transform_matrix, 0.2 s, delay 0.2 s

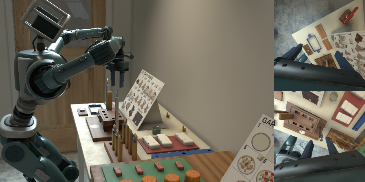R 389 -130 287, 1 1 -100, 60 -80 0, 42. L 440 383 305, 0 0 -100, 77 -63 0, 110. Base. Camera 39 -1617 658, 28 92 -26, 96 -28 3
right matrix: 0.798 0.603 0.008 0.389 0.603 -0.798 0.007 -0.130 0.010 -0.001 -1.000 0.287; gripper: 0.042
left matrix: 0.635 0.773 -0.002 0.440 0.773 -0.635 0.002 0.383 0.000 -0.003 -1.000 0.305; gripper: 0.110
base: 0.000 0.000 0.000

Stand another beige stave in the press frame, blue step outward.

right matrix: 0.970 0.245 0.005 0.387 0.245 -0.970 0.000 -0.214 0.005 0.002 -1.000 0.251
left matrix: 0.635 0.773 -0.002 0.440 0.773 -0.635 0.003 0.383 0.001 -0.003 -1.000 0.306
